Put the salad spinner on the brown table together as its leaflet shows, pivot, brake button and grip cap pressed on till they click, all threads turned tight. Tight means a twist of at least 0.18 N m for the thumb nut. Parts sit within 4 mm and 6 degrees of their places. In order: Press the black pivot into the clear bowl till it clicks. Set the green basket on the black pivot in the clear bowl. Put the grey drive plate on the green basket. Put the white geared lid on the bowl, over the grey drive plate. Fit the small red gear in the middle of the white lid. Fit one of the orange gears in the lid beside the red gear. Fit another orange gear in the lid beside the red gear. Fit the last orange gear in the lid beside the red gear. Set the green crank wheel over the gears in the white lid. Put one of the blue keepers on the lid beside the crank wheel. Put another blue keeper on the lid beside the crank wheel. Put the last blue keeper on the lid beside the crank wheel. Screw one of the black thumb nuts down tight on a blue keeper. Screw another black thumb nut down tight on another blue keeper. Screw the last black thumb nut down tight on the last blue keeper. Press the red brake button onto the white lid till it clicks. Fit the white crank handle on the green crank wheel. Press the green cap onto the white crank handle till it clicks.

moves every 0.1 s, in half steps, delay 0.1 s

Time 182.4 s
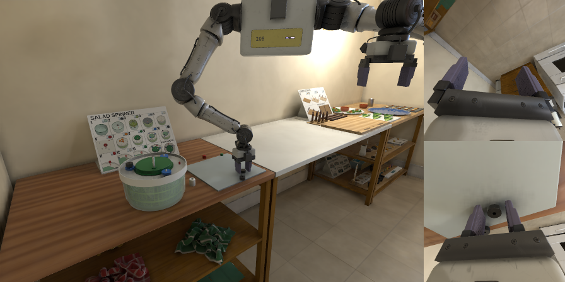C519 R534623492500600500593500536041e467531502 L619518414500600500599500483094e690481452

hold
R500500500500500500460
hold
hold
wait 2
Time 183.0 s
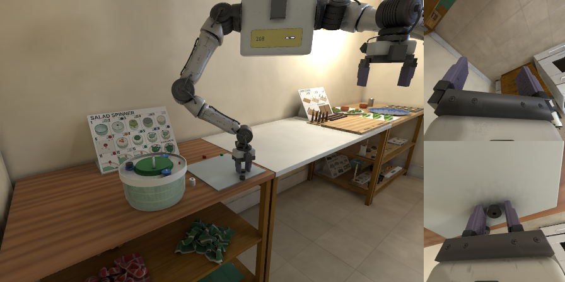C519 R534623492500600500593500536029e467531502 L619518414500600500599500483094e690481452

hold
hold
hold
R498474499e487488491
R492448494e473476486
